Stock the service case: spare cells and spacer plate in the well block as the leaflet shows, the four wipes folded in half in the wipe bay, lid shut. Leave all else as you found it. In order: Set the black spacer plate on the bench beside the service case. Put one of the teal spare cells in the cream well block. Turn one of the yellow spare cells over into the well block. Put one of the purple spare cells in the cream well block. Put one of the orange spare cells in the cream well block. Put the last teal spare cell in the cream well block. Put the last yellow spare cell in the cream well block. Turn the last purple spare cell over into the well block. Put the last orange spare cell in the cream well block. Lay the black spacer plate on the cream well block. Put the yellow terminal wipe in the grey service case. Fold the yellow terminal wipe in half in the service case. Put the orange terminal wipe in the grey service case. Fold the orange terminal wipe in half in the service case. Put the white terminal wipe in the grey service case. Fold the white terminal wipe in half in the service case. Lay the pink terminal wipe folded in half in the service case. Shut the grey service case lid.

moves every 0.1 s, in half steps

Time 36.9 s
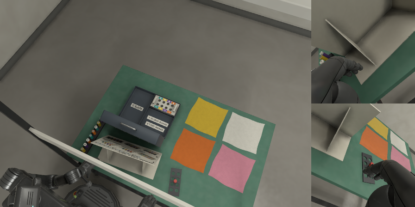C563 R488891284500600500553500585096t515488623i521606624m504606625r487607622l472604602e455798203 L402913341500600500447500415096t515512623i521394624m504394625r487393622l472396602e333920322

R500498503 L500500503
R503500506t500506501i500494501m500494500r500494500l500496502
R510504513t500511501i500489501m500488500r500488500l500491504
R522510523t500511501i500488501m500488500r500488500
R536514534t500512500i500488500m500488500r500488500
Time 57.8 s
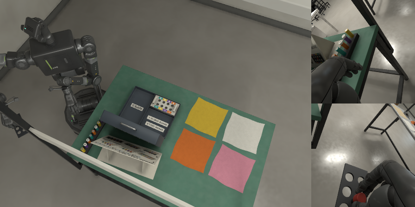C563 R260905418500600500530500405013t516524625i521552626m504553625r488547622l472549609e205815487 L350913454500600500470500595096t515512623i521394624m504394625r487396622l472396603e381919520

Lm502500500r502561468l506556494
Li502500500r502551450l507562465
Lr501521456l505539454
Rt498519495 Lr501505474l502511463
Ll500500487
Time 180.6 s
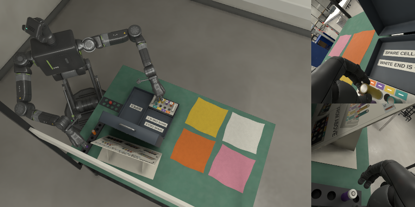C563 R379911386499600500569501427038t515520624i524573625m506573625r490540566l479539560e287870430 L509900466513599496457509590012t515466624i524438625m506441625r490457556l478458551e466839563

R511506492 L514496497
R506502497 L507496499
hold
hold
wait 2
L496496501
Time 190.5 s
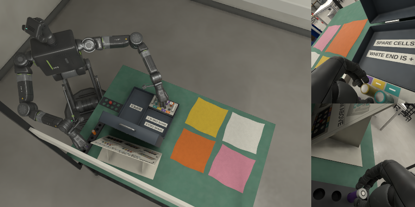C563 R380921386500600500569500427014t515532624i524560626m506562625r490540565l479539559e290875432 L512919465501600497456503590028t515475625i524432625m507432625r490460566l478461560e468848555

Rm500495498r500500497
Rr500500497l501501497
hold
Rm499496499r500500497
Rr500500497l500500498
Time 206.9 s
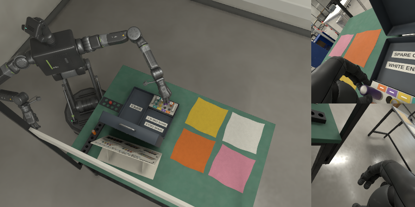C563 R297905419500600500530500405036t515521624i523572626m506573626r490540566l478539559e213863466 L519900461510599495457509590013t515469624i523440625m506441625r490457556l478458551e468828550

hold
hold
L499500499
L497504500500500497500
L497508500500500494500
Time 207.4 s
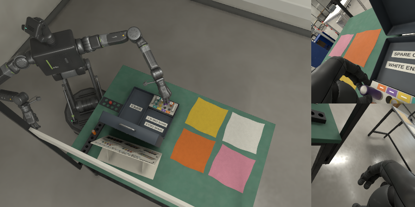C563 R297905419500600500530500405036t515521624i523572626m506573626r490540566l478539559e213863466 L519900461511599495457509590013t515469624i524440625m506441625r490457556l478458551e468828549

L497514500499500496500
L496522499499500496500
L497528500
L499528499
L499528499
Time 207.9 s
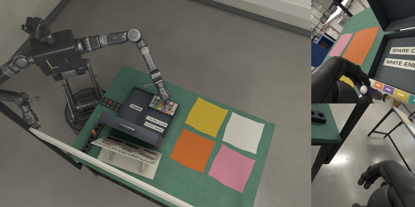C563 R297905419500600500530500405036t515521624i523572626m506573626r490540566l478539559e213863466 L518907462514599495457511590013t515469624i524440625m506441625r490457556l478458551e468828547

L499524499
L497520500
L497514500
L500506500
L500500500
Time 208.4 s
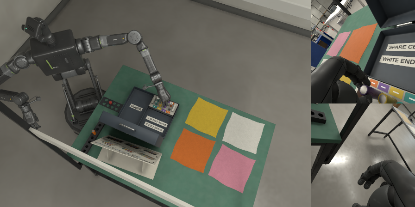C563 R297905419500600500530500405036t515521624i523572626m506573626r490540566l478539559e213863466 L518913462514599494457511590013t515469624i524440625m506441625r490457556l478458551e468829545

L499498499
hold
hold
L499498499501498499500
L499500499
L499500499
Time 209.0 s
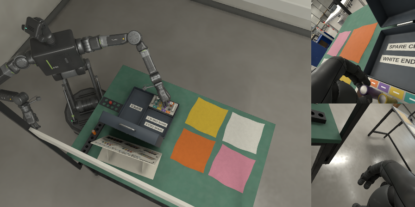C563 R297905419500600500530500405036t515521624i523572626m506573626r490540566l478539559e213863466 L518913461515599495456511589013t515469624i524440625m506441625r490457556l478458551e468827543

L499502501
L497500500
L497500500
L499498499501500501500
L501498499501500504500
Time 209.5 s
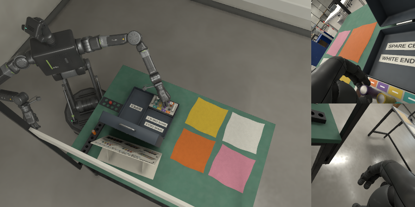C563 R297905419500600500530500405036t515521624i523572626m506573626r490540566l478539559e213863466 L518914461514599495456510589013t515469624i524440625m506441625r490457556l478458551e468828543

L504500499503500509500
L506500500504500510500t500487496i498509497
L507500499504500510500
L507500496503500511500
L504500496503500509500
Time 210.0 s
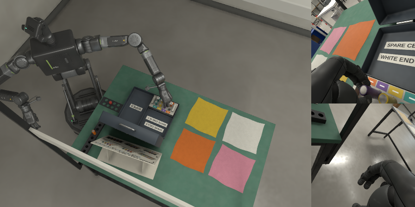C563 R297905419500600500530500405036t515521624i523572626m506573626r490540566l478539559e213863466 L520914461505600498455504589013t514469624i524441625m506441625r490457556l478458551e469832541

hold
hold
hold
hold
L497500500
L499504499499500501500e499496493
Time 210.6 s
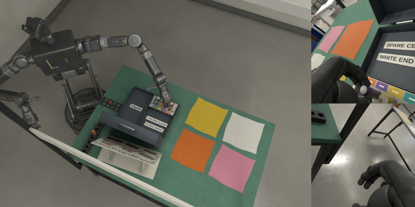C563 R297905419500600500530500405036t515521624i523572626m506573626r490540566l478539559e213863466 L520915461503600499455502590013t514469624i524441625m506441625r490457556l478458551e469832540

L500508500
L500508500
L499510501
L499508499501502501500t502486497e500502489
L499508499e500502489
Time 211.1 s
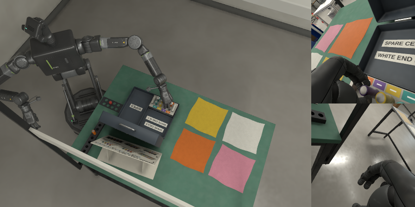C563 R297905419500600500530500405036t515521624i523572626m506573626r490540566l478539559e213863466 L520918461502600499456502590013t514469624i524441625m506441625r490457556l478458551e469833538

L499504499499500501500e500502494
L500502500
hold
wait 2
L499498499t501493498i499504498m500503498
Lt499500500i500501500m500501500
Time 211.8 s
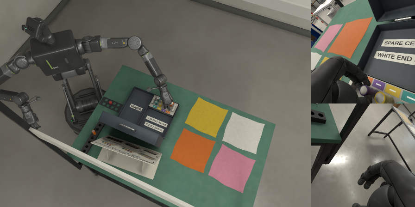C563 R297905419500600500530500405036t515521624i523572626m506573626r490540566l478539559e213863466 L520919461501600498456502590013t514469625i524440625m506441625r490457556l478458551e469833537

Lt500501500i500499500m500499500
Lt500501500i500498500m500498500
Lt500502500i500498500m500498500
Lt500502500i500497500m500497500
Lt501505500i500494500m500493500r500502504l500501503
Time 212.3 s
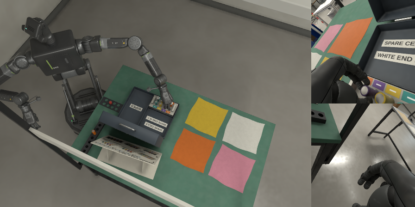C563 R297905419500600500530500405036t515521624i523572626m506573626r490540566l478539559e213863466 L520919461501600498456502590020t514473625i524437625m506438626r490457556l478458551e469833537

Lt501503500i500494500r500501504
Lr500502507l501502506
Ll501501503
Lr500500504
Lr500500502l500500502
Lr500500502
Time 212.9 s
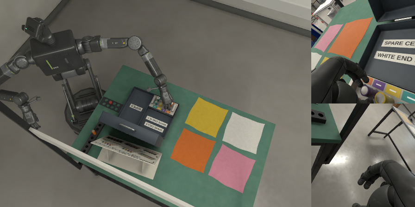C563 R297905419500600500530500405036t515521624i523572626m506573626r490540566l478539559e213863466 L520919461501600498456502590028t514475625i524432625m506432626r490459564l478460557e469833537

hold
Lr500500502l500500501
Lr500501501
Ll501500501
L497494500t501504500i500495500m500495500
L497488500
L496478501l500501501
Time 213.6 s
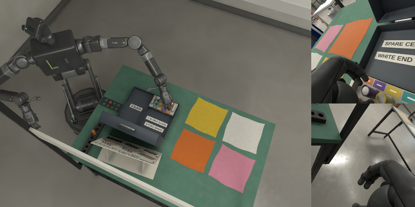C563 R297905419500600500530500405036t515521624i523572626m506573626r490540566l478539559e213863466 L520918461501600498456502590034t515478625i524428625m506429626r490460566l479460559e469833538

L491468506
L479462513
L464462521
L454470528501500501500
L450480529
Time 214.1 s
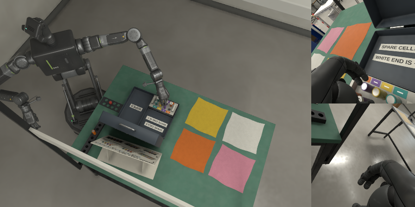C563 R297905419500600500530500405036t515521624i523572626m506573626r490540566l478539559e213863466 L512909466501600499456502590037t515479625i524427625m506427626r490460566l479461560e468827548

L449486528e491484548
L443488531e487466538
L435488536e480436522
L429486542501500501500e473412504
L427488543504500501500e469410494
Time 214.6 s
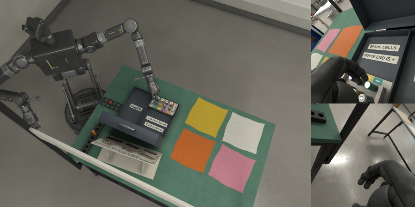C563 R297905419500600500530500405036t515521624i523572626m506573626r490540566l478539559e213863466 L495906476501600499456502590037t515479625i524427625m506427626r490460566l479461560e463813556

L422490537503500503500e473444512
L418494527
L415498516500498503500
L417500503501498501500
L415500496
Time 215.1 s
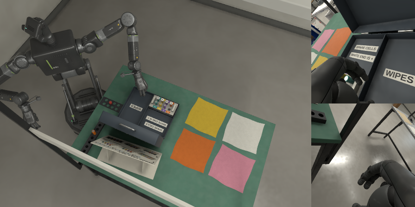C563 R297905419500600500530500405036t515521624i523572626m506573626r490540566l478539559e213863466 L472905482500600500455500589037t515479625i524427625m506427626r490460566l479461560e459810566

L415502494500498500500
L412502491500498500500
L412502491501498501500
L414502489501496501500
L415502482
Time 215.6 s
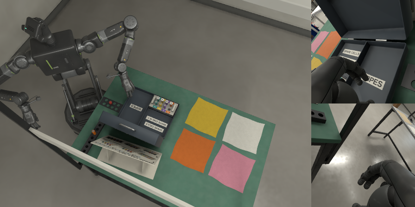C563 R297905419500600500530500405036t515521624i523572626m506573626r490540566l478539559e213863466 L448906479500600500453500588037t515479625i524427625m506427626r490460566l479461560e462821568

L420502472500494500500
L423504464500492500500
L427504457500492500500
L428504453503492500500
L428502450503490500500
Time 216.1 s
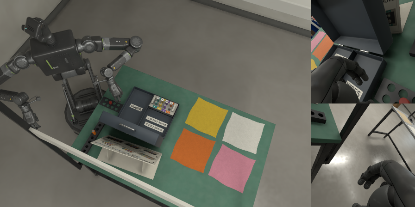C563 R297905419500600500530500405036t515521624i523572626m506573626r490540566l478539559e213863466 L428907469499600500447500585037t515479625i524427625m506427626r490460566l479461560e467857553

L427502448500490500500
L430504446500492500500
L435504443501494499500
L443502436501494499500
L448502430500494500500e449536402
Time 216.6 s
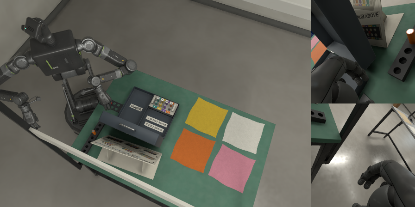C563 R297905419500600500530500405036t515521624i523572626m506573626r490540566l478539559e213863466 L410907452500600500441500580037t515479625i524427625m506427626r490460566l479461560e454885523

L453504429500496500500
L454502427500496500500
L455504426499496501500
L461504429499496501500
L467504432
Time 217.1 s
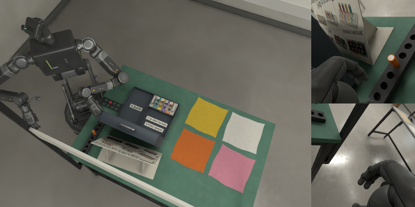C563 R296905419500600500530500405036t515521624i523572626m506573626r490540566l478539559e213863466 L398909432499600500437499578037t515479625i524427625m506427626r490460566l479461560e440889501

L472504435499498499500
L479506436
L484508438e473490462
L488512445
L491514450
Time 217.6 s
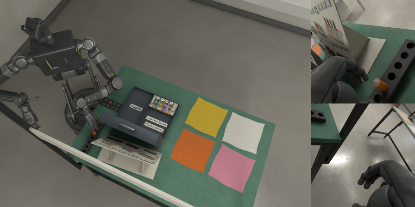C563 R296905419500600500530500405036t515521624i523572626m506573626r490540566l478539559e213863466 L392912415500600500437500578037t515479625i524427625m506427626r490460566l479461560e430888489

L493518462
L495524477
L499528490
L500530497
L501524501
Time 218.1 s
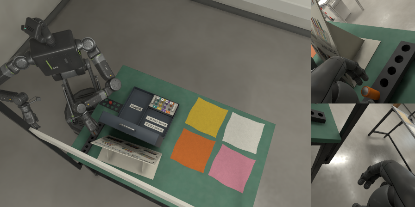C563 R297905419500600500530500405036t515521624i523572626m506573626r490540566l478539559e214863466 L391919410500600500437500578037t515479625i524427625m506427626r490460566l479461560e427889487

L501514501
L501506501
hold
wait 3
L503500503
L504500504
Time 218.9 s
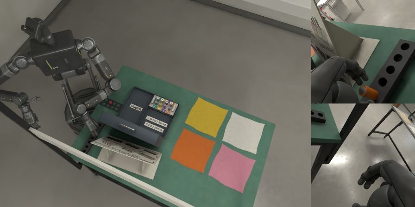C563 R296905419500600500530500405036t515521624i523572626m506573626r490540566l478539559e213863466 L391921410500600500437500578037t515479625i524427625m506427626r490460566l479461560e427890488

hold
hold
hold
Lt500493500i500505500m500506500
hold
Lt500493500i500505500
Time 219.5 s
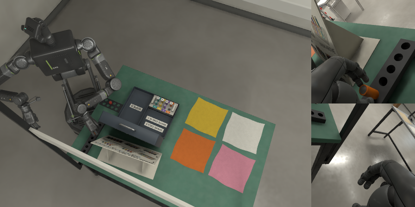C563 R296905419500600500530500405036t515521624i523572626m506573626r490540566l478539559e213863466 L392921410500600500437500578027t515474625i524431625m506432626r490460566l479461560e427890488

Lt500494500i500505500m500506500
Lt500495500i500505500m500506500
Lt499495500i500505500m500506500
Lt499494500i500505500m500506500
Lt500499499i500505500m500501499
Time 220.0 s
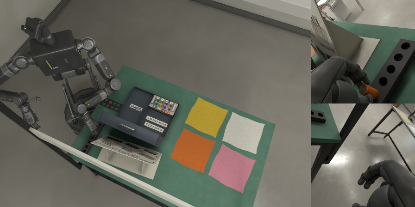C563 R296905419500600500530500405036t515521624i523572626m506573626r490540566l478539559e213863466 L392921410500600500437500578015t515468625i524438626m506439626r490460566l479461560e427890488

Li499505500
Lt501492497i499502499m500504498
Lt501485496i499503498m500507498r500500498l501500498
Lr500500497
Li499505499l501500497
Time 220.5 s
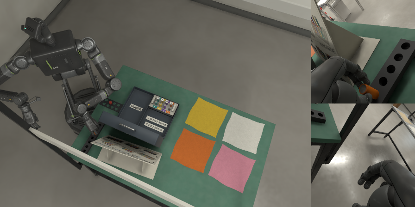C563 R296905419500600500530500405036t515521624i523572626m506573626r490540566l478539559e213863466 L392921410500600500437500578013t516467624i524438625m506439626r490460564l479461558e427890488

Lt500489497r500500497l501500497
Li499506498r500500497
Lr500500497l500500498
Li499505498r500500497l500500498
L501496501
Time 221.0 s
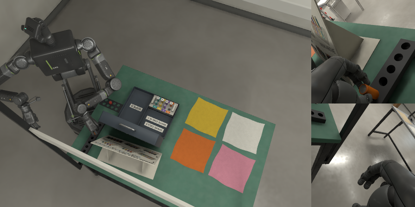C563 R296905419500600500530500405036t515521624i523572626m506573626r490540566l478539559e213863466 L392921410500600500437500578013t515467625i524439625m506439626r490461560l479461554e427890488

L501492501t500488497r500499497l500499498
L501482501
L501472501
L500460503r499499499l500499499
L497446503e503476483
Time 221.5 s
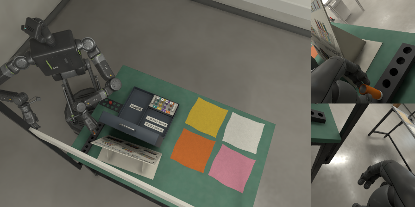C563 R297905419500600500530500405036t515521624i523572626m506573626r490540566l478539559e213863466 L391914410500600500437500578013t515467625i524439625m506439626r490459557l479459552e427889487

L497434508t501486496i499506499m500508497r500499499l500499499e506472480
L500432517t501485495i499506498r500499499l500499499
L507442530t501484495i499507498m500509496
L518454544r500498499
L526474561
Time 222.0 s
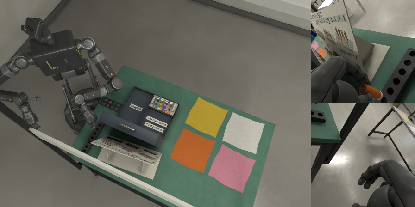C563 R296905418500600500530500405036t515521624i523572626m506573626r490540566l478539559e213863466 L393899418500600499437501578013t515467625i524439625m507439626r490458556l478458551e430883485

L533488574e543506544
L540496581e557496553
L543498581501502501500e564490560
L543500578501504501500e567478566
L547498577500508500500e578454574
